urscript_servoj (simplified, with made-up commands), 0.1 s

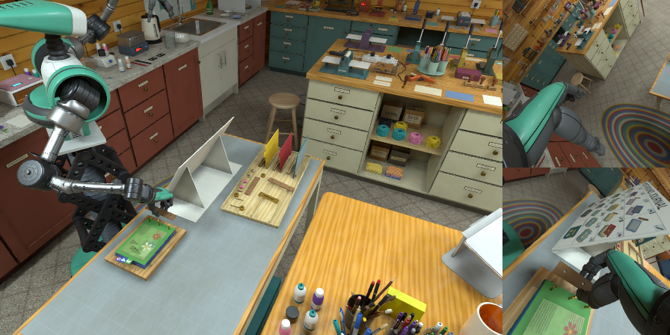R joints -49 17 61 114 85 -80 -73, 135 -496 95, 0 0 -100, 86 50 0, 21, tips 15 27 124, 24 64 126, 6 63 125, -11 43 56, -22 42 51. L joints 102 42 -50 88 69 -109 35, 508 226 584, 0 0 -100, -100 0 0, 96, tips 15 12 123, 21 -106 124, 4 -106 125, -13 -107 122, -28 -104 102. Torso joints 351. Base. Camera -82 -1397 977, 45 65 -61, 83 -56 1
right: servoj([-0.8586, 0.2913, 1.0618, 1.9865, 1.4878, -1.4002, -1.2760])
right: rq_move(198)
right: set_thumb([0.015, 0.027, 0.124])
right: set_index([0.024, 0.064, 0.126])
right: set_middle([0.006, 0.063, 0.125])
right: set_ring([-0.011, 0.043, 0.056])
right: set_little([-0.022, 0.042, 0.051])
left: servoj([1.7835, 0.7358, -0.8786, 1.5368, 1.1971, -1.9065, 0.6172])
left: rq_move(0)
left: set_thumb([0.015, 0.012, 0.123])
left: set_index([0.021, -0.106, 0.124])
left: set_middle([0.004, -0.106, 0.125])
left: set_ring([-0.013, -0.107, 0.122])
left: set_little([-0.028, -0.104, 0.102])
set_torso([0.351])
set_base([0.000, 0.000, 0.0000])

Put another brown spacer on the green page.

right: servoj([-0.8671, 0.2839, 1.0728, 1.9744, 1.4933, -1.4023, -1.3122])
right: rq_move(238)
right: set_thumb([0.016, 0.039, 0.121])
right: set_index([0.023, 0.058, 0.124])
right: set_middle([0.005, 0.057, 0.122])
right: set_ring([-0.010, 0.043, 0.056])
right: set_little([-0.021, 0.041, 0.052])
left: servoj([1.7830, 0.7367, -0.8783, 1.5377, 1.1974, -1.9064, 0.6171])
set_base([0.000, 0.000, 0.0001])
